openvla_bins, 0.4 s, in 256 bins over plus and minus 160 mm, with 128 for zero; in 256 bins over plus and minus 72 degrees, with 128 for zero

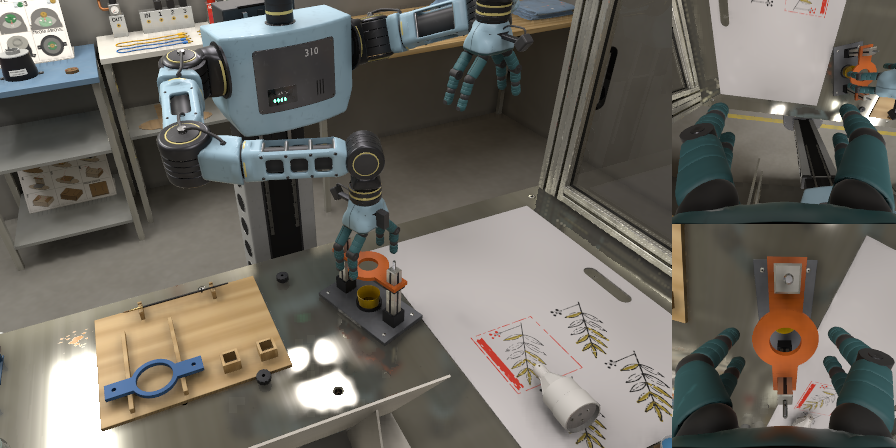R 61 62 1052, 6 82 57, 74 -42 52, 92, tips 19 -54 131, 19 54 131, -19 54 131, -19 -54 131. L 275 -245 1014, 4 82 57, -87 31 -38, 112, tips 19 66 131, 19 -66 131, -19 -66 131, -19 66 131. Base. Camera 794, -4 -82 -57

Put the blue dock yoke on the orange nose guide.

63 143 100 128 109 115 211 128 128 128 128 128 128 128 128 128 128 128 128 128 128 128 128 128 128 255 128 128 128 128 128 128 128 128 128 128 128 128 128 128 128
